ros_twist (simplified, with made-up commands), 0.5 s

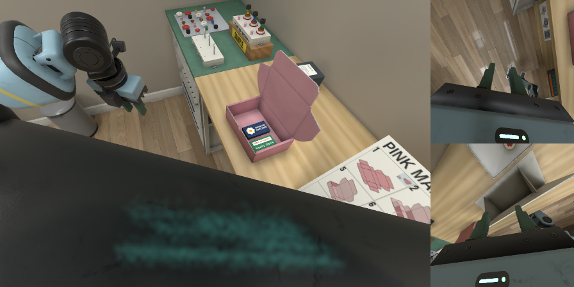R 275 -499 325, -1 19 -98, -98 -17 -2, 55. L 381 328 231, 18 5 -98, 2 -100 -5, 32. Base. Head 16 58. Camera 103 19 610, 51 14 -85, 27 -96 0

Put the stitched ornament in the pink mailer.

right_twist: {linear: {x: -0.077, y: -0.208, z: -0.120}, angular: {x: 0.07, y: 0.04, z: -0.22}}
right_gripper: {position: 0.055}
left_twist: {linear: {x: 0.000, y: 0.000, z: 0.000}, angular: {x: 0.00, y: 0.00, z: 0.00}}
left_gripper: {position: 0.032}
cmd_vel: {linear: {x: 0.000, y: 0.000}, angular: {z: 0.000}}
head: {pan: 0.00, tilt: 0.00}
